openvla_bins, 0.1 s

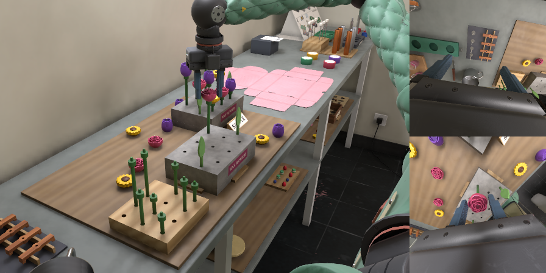R 11 -115 1015, 0 89 47, 97 -11 22, 47. L -426 -9 618, 0 88 47, 58 -38 72, 110. Camera 565, 0 -88 -47

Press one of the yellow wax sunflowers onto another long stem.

127 122 124 128 128 128 108 128 128 128 128 128 128 255
